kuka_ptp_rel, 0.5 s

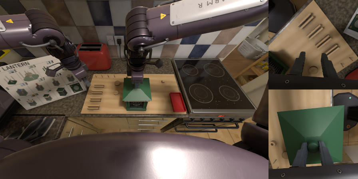R joints 128 14 -113 109 -66 31 94, 407 -12 244, 0 -1 -100, -100 0 0, 24. L joints 137 53 -133 116 -75 22 -81, 433 273 224, 1 0 -100, 73 69 0, 34. Torso joints 841. Base. Head 0 57. Camera 125 2 629, 54 0 -84, 0 -100 0

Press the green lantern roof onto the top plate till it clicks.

R: PTP_REL {A1 -0.01, A2 0.07, A3 0.05, A4 0.22, A5 0.07, A6 -0.29, A7 0.21}
R: GRIP(35.5)
L: PTP_REL {A1 0.12, A2 0.10, A3 0.03, A4 0.19, A5 -0.07, A6 -0.02, A7 0.09}
